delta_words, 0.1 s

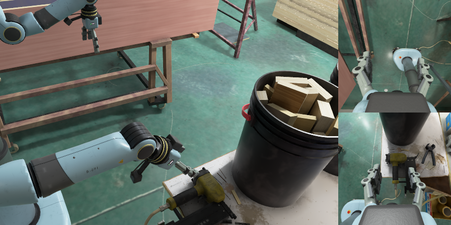R 112 643 518, 59 72 36, 53 0 -85, 68. L -279 679 1174, 0 100 0, 50 0 -87, 104. Camera 1645, 7 66 75, 100 -10 0

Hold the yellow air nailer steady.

R down 2 tipaway 0 L down 2
